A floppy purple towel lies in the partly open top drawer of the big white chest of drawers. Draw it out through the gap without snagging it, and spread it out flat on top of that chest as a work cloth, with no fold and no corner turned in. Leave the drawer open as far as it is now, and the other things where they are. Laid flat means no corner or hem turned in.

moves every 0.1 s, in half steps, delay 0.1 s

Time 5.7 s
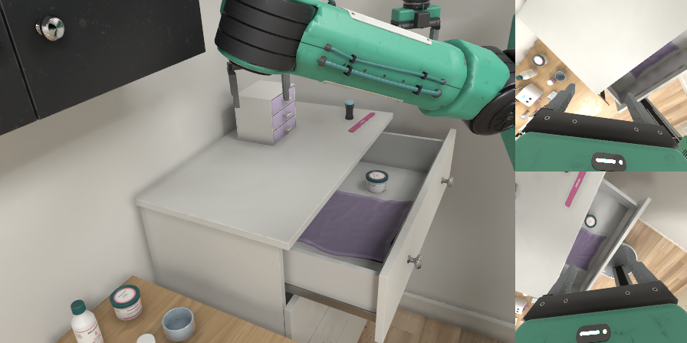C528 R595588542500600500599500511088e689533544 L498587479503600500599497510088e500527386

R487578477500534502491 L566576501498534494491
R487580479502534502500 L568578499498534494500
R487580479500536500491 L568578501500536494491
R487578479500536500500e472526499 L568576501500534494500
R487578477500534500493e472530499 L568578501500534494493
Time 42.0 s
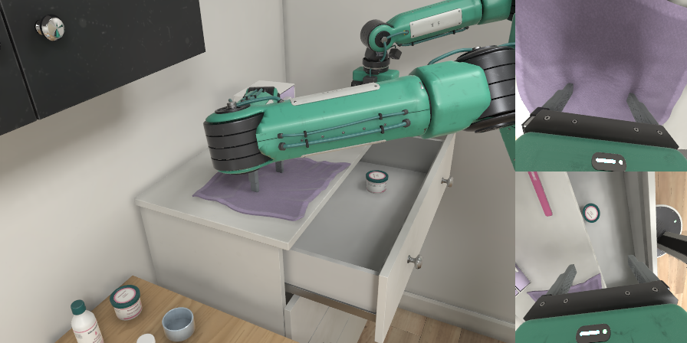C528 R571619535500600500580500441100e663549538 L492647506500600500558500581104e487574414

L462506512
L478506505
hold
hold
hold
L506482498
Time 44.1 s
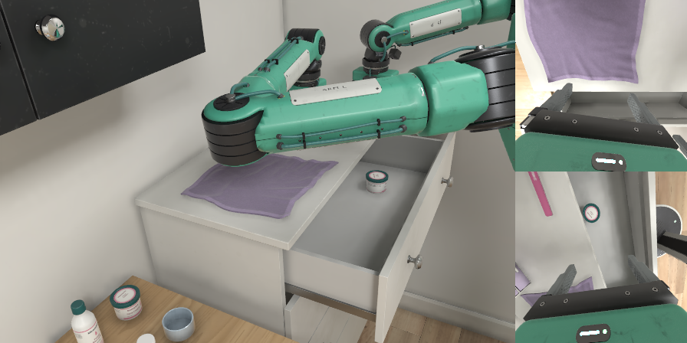C528 R570619535500600500580500441100e663549538 L521614501500600500565500576107e487570415

L500502496500502500486
L491516482500508500500
L479532465500512500471
L466546447500518500500
L459558434500524500464
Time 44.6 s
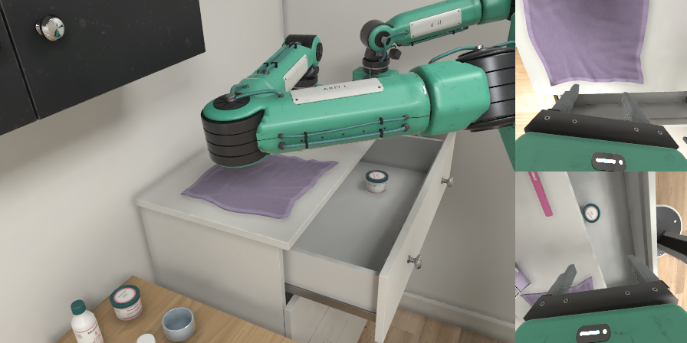C528 R570619535500600500580500441100e663549538 L516621494500600500572500570066e487567406

L457564430500528500500
L455564430500528500468
L457560436500526500500e516472443
L462554444500522500492
L472538457500516500500
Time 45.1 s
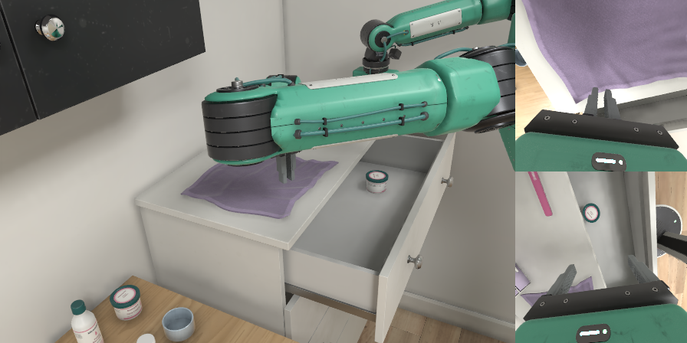C528 R571619535500600500580500441100e663549538 L505637478500600500586500552004e492557388

L485524471500510500500
L493512484500506500500
L500502494
hold
hold
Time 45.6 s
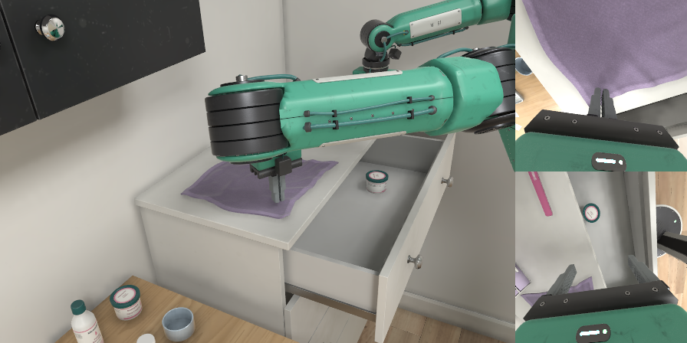C528 R570619535500600500580500441100e663549538 L501642473500600500589500545004e493555385

hold
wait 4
L504506488
L503514474
L503516468
L505514468
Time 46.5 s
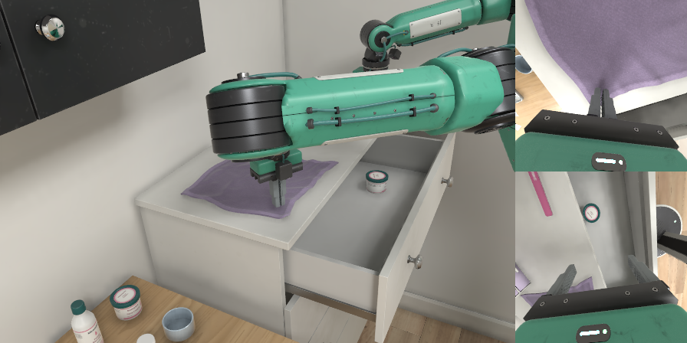C528 R570619535500600500580500441100e663549538 L501645468500600500589500545004e494553383

L507508472
L511504476
L513502477500500500497
L515500477
L515502479500500500506
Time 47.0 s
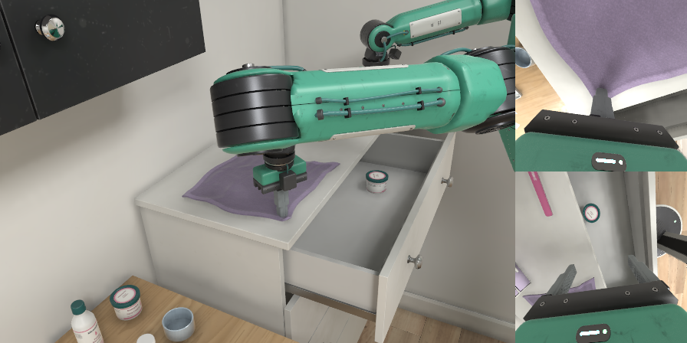C528 R570619535500600500580500441100e663549538 L503646462500600500589500545000e496549379

L513502481
L509506486
L506508490
L504508492
hold
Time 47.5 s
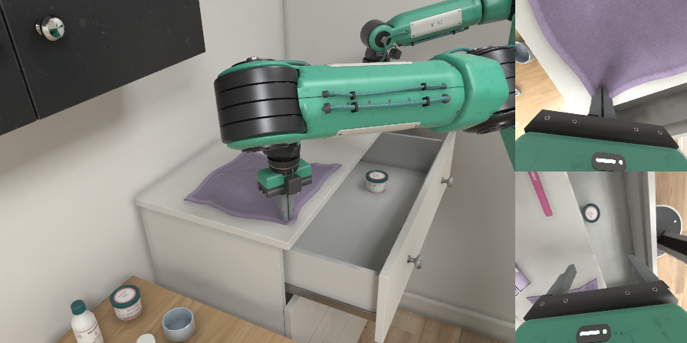C528 R571619535500600500580500441100e663549538 L505646460500600501589500545002e497548377

hold
L504484498498498500507
L504460504498498500532
L503442522500498500500
L504434538500496500540
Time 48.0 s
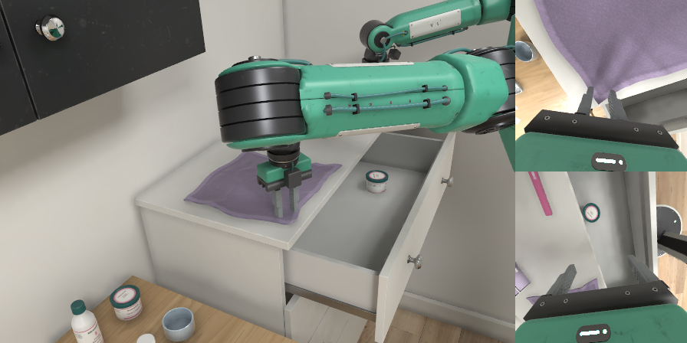C528 R570619534500600500580500441100e663549538 L505639461500600500589500546034e498547376

L502428550500494500500e485530519
L500426554500494500540
L502430552500496500529
L502438546500496502520
L503450534500496502500
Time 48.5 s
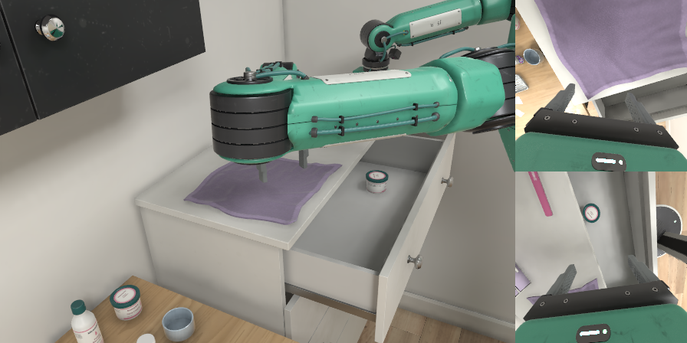C528 R570619535500600500580500441100e663549538 L505621475500600500586500550110e494555383

L503466522
L502482510
hold
hold
hold
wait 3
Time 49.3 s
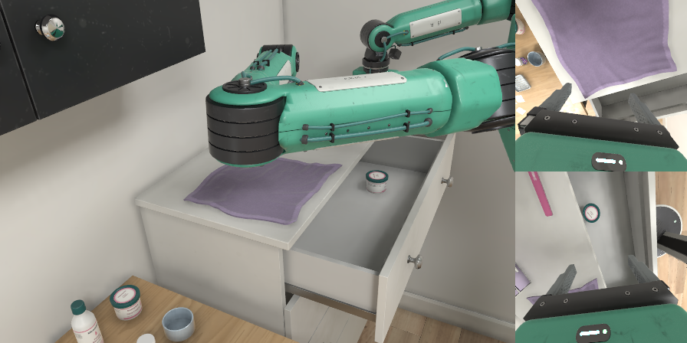C528 R570619535500600500580500441100e663549538 L505617479500600500586500551110e492556386

L502500498
hold
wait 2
L505512482500500500477
L506532462500502500460
L506546444500506500460
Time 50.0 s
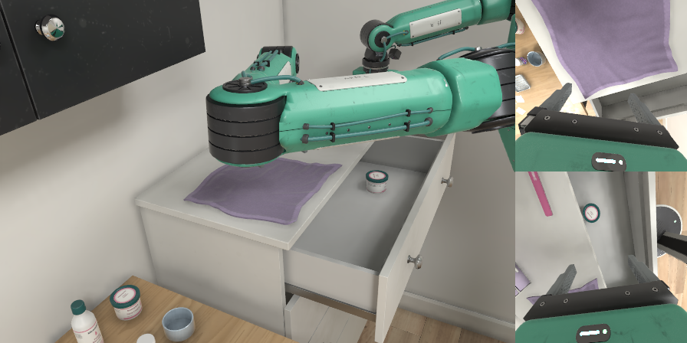C528 R570620535500600500580500441100e663549538 L505619476500600500586500551089e494554383

L505554434500506500460
L507558434502506500460
L507554438502506498461
L506544450500504500500e515484475
L507534464
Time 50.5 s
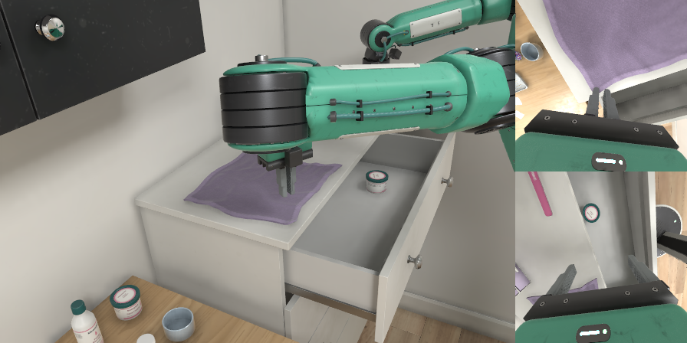C528 R571619535500600500580500441100e663549538 L506634459500600500589500546000e500545372

L507530474500502500500
L509530478
L509524486
L508518490
L508516492
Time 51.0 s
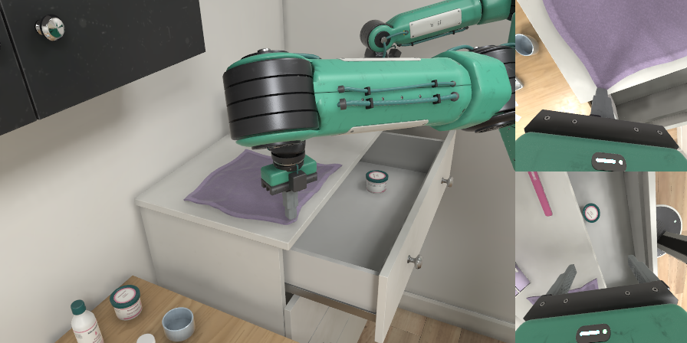C528 R570619535500600500580500441100e663549538 L507643454500600500589500545000e501544371

L508516494
L506514494
L506512494
L506508494
L504504496
